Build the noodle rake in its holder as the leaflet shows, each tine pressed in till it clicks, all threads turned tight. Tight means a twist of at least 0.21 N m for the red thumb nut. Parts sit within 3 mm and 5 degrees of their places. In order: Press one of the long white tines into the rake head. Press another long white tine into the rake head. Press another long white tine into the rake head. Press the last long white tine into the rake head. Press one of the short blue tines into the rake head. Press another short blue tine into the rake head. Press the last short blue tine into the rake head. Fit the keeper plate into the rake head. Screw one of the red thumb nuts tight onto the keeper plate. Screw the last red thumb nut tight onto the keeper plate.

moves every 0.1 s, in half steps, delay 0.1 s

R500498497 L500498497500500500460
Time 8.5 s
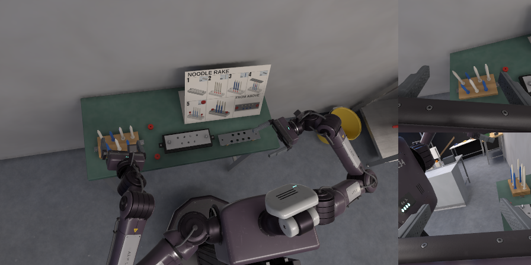C570 R603747323411518458463525590110e711755290 L472740317473557578594535507110e477727195

L499508498500498497460
L495526503501494494460
L490546507500490490500
L487566509500488486460
L484582512499484481460
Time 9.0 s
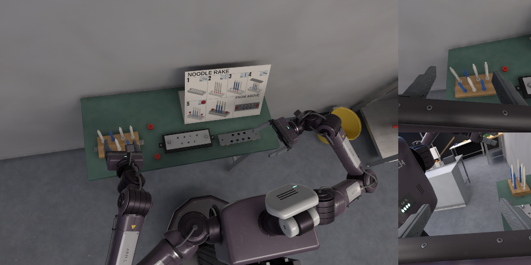C570 R603747323411518458463525590110e711755290 L470748319472558576595529512082e478726195

L484588512500482480460
L487592509500482480464e489500513
L489592508499482478500e484504519
L489588508500484480500
L490582507500484483500
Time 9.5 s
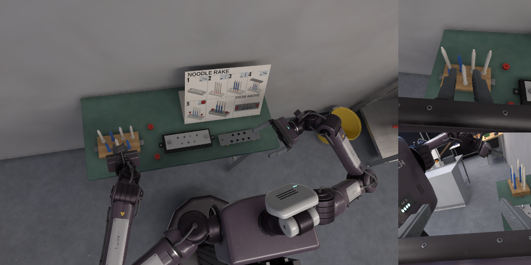C570 R603747323411518458463525590110e711755290 L466774323472564571595510528024e475726198

L493566505500488486500
R503500498 L495546503500492490500
L497524500501494494500
L500508497500498497500
hold
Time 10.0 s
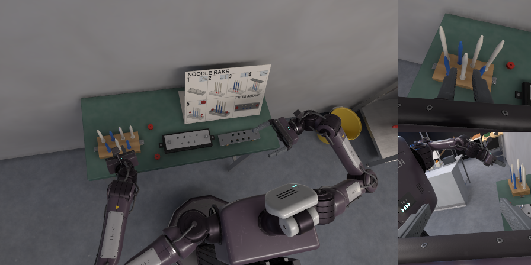C570 R603747323411518458463525590110e711754290 L464787324473567569593500537024e472725202

hold
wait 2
L502496499
L503496498
hold
hold
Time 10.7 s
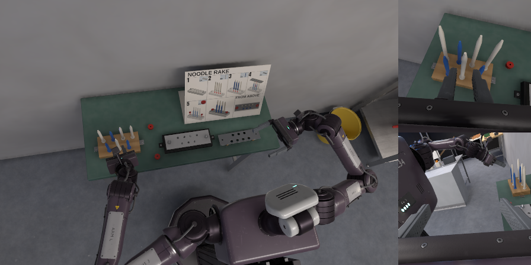C570 R603747323411518458463525590110e711754290 L464787324473567569593500536024e472725202

L500500500
L494512512
L488528528
L483544544
L478552552
L483544544
